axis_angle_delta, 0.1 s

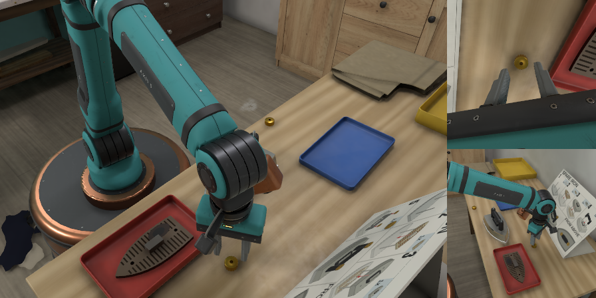R 731 -106 53, 0 0 -100, -86 -51 0, 41. Camera 1006 -390 668, -53 51 -68, 70 71 -1

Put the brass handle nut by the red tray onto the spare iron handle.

position: 0.0 0.1 -2.5
